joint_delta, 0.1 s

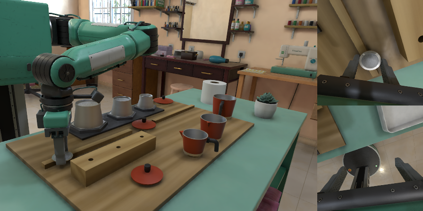R joints 109 52 -80 132 -65 100 -97, 380 -198 267, 1 0 -100, 0 -100 0, 110. L joints 90 20 -100 93 -91 80 -43, 580 24 36, 0 1 -100, 90 -44 0, 48. Torso joints 592. Base. Camera 1099 -144 337, -69 65 -31, 67 74 6

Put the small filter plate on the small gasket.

R499500500499499500499500 L500499500498498499498497 B500500500
